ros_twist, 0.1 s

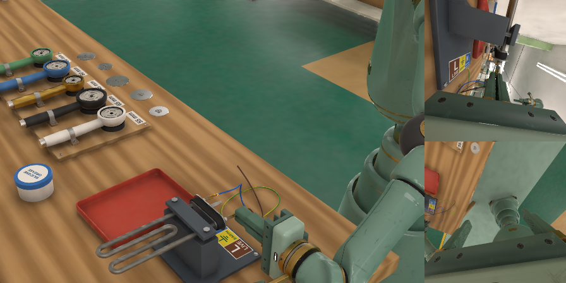R 406 66 393, 0 0 -100, 0 -100 0, 110. L 377 585 90, 77 -64 1, 0 1 100, 3. Camera 281 1353 753, 16 -82 -55, -98 -20 1

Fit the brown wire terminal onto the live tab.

right_twist: {linear: {x: 0.000, y: 0.000, z: 0.000}, angular: {x: 0.00, y: 0.00, z: 0.00}}
right_gripper: {position: 0.110}
left_twist: {linear: {x: 0.000, y: 0.000, z: 0.000}, angular: {x: 0.00, y: 0.00, z: 0.00}}
left_gripper: {position: 0.018}
